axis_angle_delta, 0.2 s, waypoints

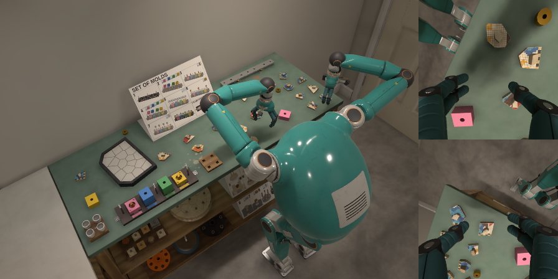R 287 -390 108, -1 -1 -100, -51 86 0, 67, tips 0 -43 145, 12 42 147, -12 42 147. L 380 -44 75, 0 1 -100, 89 47 0, 70, tips 0 44 145, 12 -42 147, -12 -42 147. Base. Camera -495 777 1354, 56 -32 -76, -56 -82 -7

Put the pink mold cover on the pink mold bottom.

right position: 0.0 0.0 0.0; rotation: 0.90 -0.43 -0.02 0.1; gripper: 6.8; thumb: 0.0 0.0 0.0; index: 0.0 0.0 0.0; middle: 0.0 0.0 0.0
left position: 0.1 -6.0 -0.4; rotation: -0.21 -0.07 0.98 2.6; gripper: 7.0; thumb: 0.0 0.0 0.1; index: 0.0 -0.1 0.0; middle: 0.0 -0.1 0.0
